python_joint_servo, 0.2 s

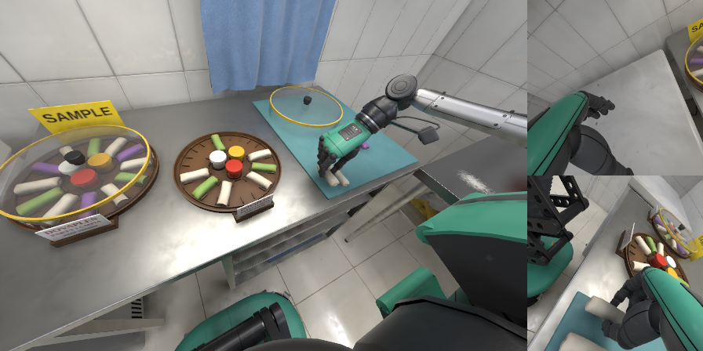R joints 82 102 -74 115 128 -75 -80, 364 -357 48, -1 0 -100, 5 100 0, 9, tips 15 29 124, 16 63 125, 7 44 65, -10 41 57, -21 41 52. L joints 120 109 -57 119 91 -102 27, 337 480 299, 0 0 -100, -94 -33 0, 96, tips 15 12 123, 21 -106 124, 4 -106 125, -13 -107 122, -28 -104 102. Torso joints 155. Base. Head -26 38. Camera 180 -38 388, 53 -34 -77, -43 -90 11
right.servo_j([1.431, 1.775, -1.294, 2.013, 2.238, -1.303, -1.404])
right.gripper.move(0.009)
right.move_thumb(0.015, 0.029, 0.124)
right.move_index(0.016, 0.063, 0.125)
right.move_middle(0.007, 0.044, 0.065)
right.move_ring(-0.010, 0.041, 0.057)
right.move_little(-0.021, 0.041, 0.052)
left.servo_j([2.100, 1.896, -0.999, 2.083, 1.586, -1.781, 0.473])
left.gripper.move(0.096)
left.move_thumb(0.015, 0.012, 0.123)
left.move_index(0.021, -0.106, 0.124)
left.move_middle(0.004, -0.106, 0.125)
left.move_ring(-0.013, -0.107, 0.122)
left.move_little(-0.028, -0.104, 0.102)
torso.move(0.155)
base.move(0.000, 0.000, 0.000)
head.move(-0.454, 0.672)

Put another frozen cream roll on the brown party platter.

right.servo_j([1.450, 1.677, -1.235, 1.998, 2.217, -1.343, -1.317])
right.gripper.move(0.000)
right.move_thumb(0.016, 0.042, 0.120)
right.move_index(0.018, 0.050, 0.121)
right.move_middle(0.007, 0.044, 0.063)
right.move_little(-0.021, 0.041, 0.051)
left.servo_j([2.099, 1.895, -1.000, 2.082, 1.585, -1.780, 0.474])
